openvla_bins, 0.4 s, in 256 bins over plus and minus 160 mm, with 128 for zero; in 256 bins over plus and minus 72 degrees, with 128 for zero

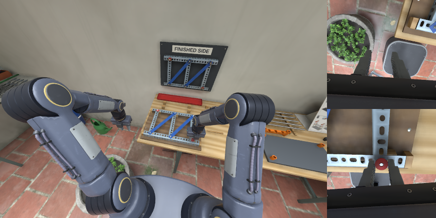R 210 216 780, 0 68 73, 100 7 -6, 25. L -256 133 737, -1 68 73, 100 7 -6, 38. Base. Camera 1593, 0 -68 -73

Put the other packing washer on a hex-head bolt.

128 135 135 128 128 128 1 128 128 128 128 128 128 89 128 128 128
